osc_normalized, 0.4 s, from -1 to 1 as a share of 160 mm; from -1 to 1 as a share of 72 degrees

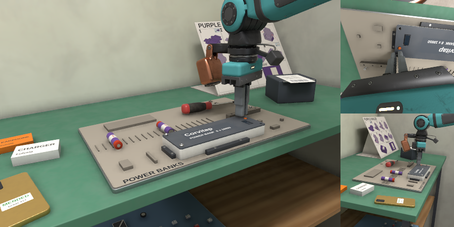R 466 -26 901, -1 0 -100, -27 96 0, 7. Camera 25 431 1106, 82 -47 -32, -51 -86 -5

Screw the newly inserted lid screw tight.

[0.001, 0.002, 0.000, 0.000, -0.001, -0.654, 0.99]
